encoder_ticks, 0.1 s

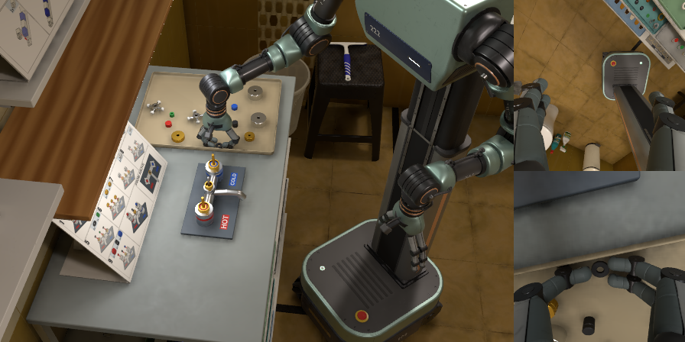R joints 1 19 78 20 -80 44, 410 -375 855, 0 0 -100, 67 -74 -1, 18, tips 0 -18 130, 12 17 130, -12 17 130. L joints -32 6 130 7 -98 91, 243 249 967, -1 -2 -100, -7 -100 2, 126, tips 0 75 145, 12 -74 147, -12 -74 147. Torso joints 924. Base. Camera 996 778 2244, -34 -55 -76, -84 54 -1
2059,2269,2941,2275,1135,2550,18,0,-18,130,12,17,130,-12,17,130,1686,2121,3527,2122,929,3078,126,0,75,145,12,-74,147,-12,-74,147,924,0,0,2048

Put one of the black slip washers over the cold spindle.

2059,2269,2941,2275,1135,2550,9,0,-13,130,12,13,130,-12,13,130,1686,2121,3527,2122,929,3078,126,0,75,145,12,-74,147,-12,-74,147,924,0,0,2048
